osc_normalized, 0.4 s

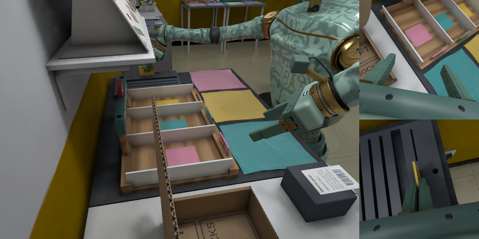R 716 -402 72, 57 -3 -82, -5 -100 0, 3. L 533 404 234, 47 -52 -71, -74 -67 1, 83. Base. Camera 800 751 522, -18 -80 -57, -97 23 -1

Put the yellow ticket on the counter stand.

[-0.001, 0.001, 0.198, 0.000, 0.000, 0.000, 1.00, 0.000, 0.000, 0.000, 0.000, 0.000, 0.000, -0.51, 0.000, 0.000, 0.000]
